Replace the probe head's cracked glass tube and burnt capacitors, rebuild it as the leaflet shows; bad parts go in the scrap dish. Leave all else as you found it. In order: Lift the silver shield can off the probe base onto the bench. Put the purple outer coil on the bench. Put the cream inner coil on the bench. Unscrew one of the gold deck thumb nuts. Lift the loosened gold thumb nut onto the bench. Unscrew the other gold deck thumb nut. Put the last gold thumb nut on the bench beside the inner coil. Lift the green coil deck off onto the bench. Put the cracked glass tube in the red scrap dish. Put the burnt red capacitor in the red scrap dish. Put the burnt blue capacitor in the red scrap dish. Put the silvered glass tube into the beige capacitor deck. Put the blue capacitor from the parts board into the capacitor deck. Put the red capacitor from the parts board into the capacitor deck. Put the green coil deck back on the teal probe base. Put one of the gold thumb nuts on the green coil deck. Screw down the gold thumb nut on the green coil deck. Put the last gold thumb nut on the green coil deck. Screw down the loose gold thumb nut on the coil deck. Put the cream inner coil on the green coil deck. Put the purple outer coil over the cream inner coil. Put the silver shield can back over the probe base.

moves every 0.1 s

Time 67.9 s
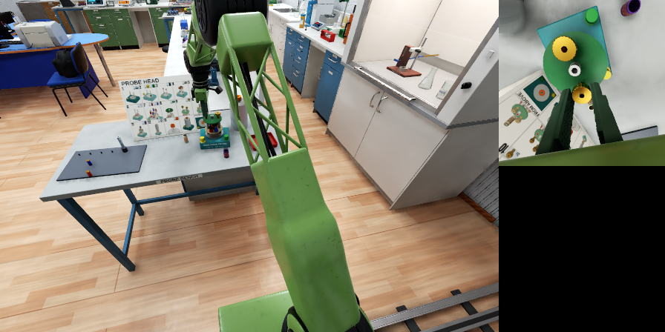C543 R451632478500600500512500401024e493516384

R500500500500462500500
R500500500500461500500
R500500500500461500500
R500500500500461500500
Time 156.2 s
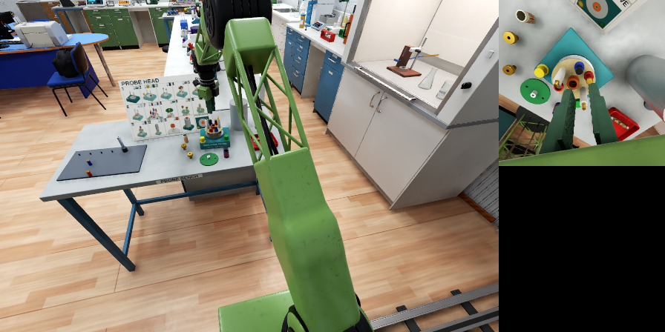C543 R456633485500600500539500592020e496519388

R489500503500505501500
R494500502500503501500
hold
hold
hold
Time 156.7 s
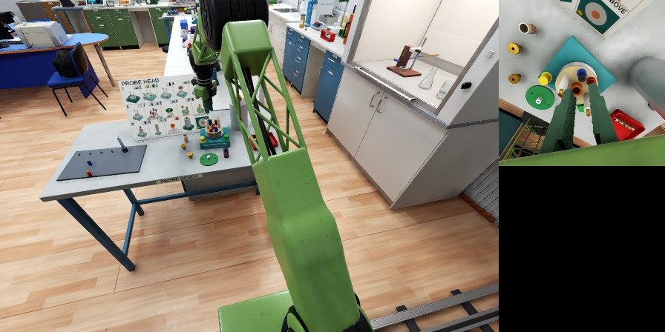C543 R453633486500600500543500591020e494520389

R500500500
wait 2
R500508500
R500516500
R500523500
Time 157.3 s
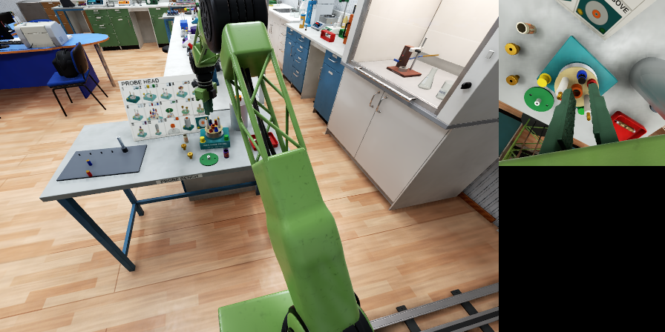C543 R453637486500600500542500591020e494521390

R500526500
R500523500
R500517500
R500510500
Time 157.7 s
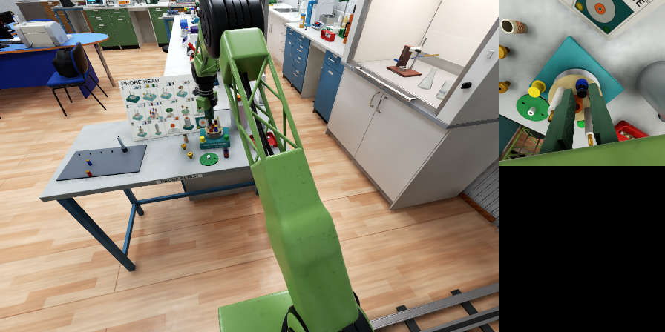C543 R453646486500600500542500591020e493525393

R500507500
hold
hold
R500500500500500500489
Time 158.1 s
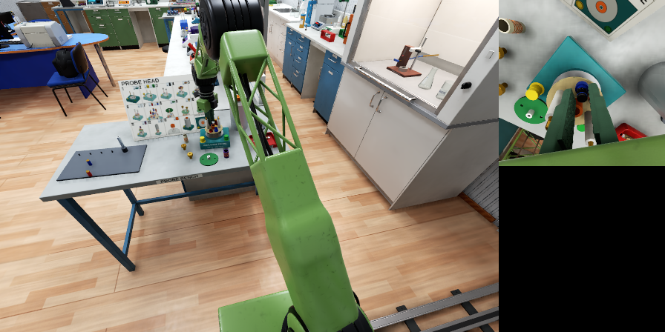C543 R453648485500600500542500591020e492526394

hold
hold
hold
hold
hold
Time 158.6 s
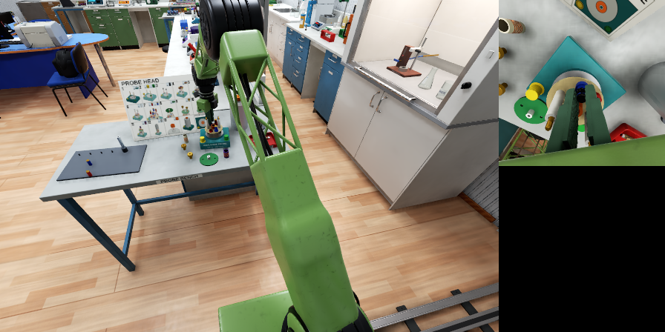C543 R453648485500600500542500591012e492526394

R500491500
R500482500
R500474500
R501471500
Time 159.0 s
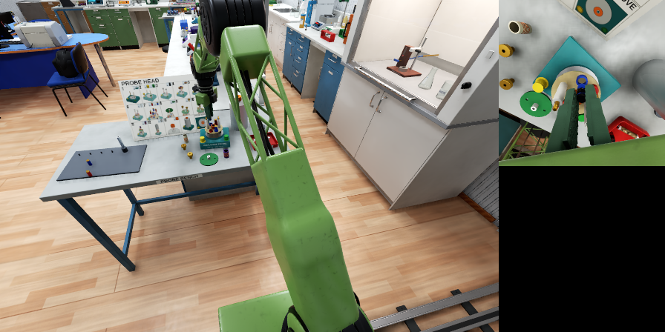C543 R453640485500600500542500591012e493523391

R506469499
R512471497
R522482495
R529492493
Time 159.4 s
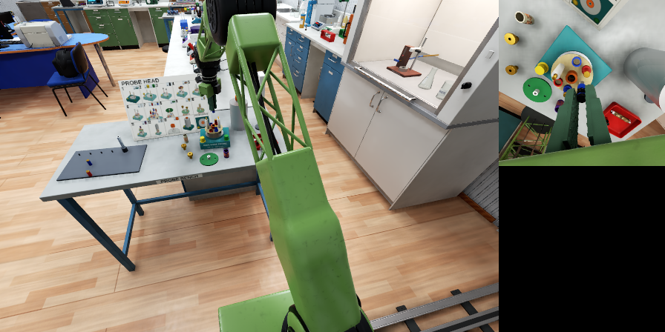C543 R461629484500600500542500591012e498517387

R527498494
R522501496
R526507494
R535512492
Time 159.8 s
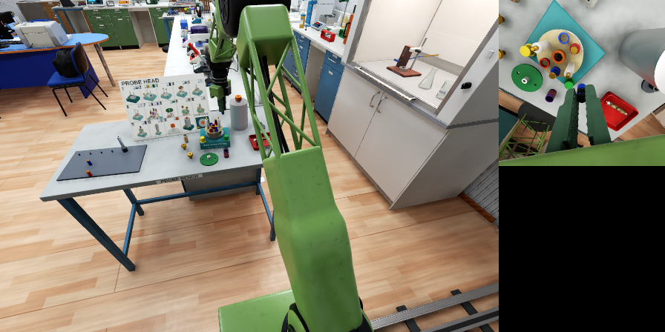C543 R473631481500600500542500591012e504512385

R542517490
R545518490
R546518490
R546519490
